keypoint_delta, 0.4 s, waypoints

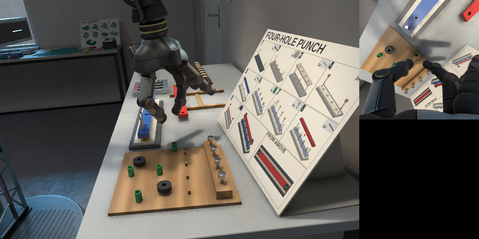R -44 242 611, 8 99 7, 73 -10 68, 23, tips 0 -26 176, 30 125 157, 0 20 177, -30 121 160. Base. Camera 360, -3 40 91, 100 8 0

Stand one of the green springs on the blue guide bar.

R504518490505500504495500502t500502500i500499501m500500501r500503497 B500500500
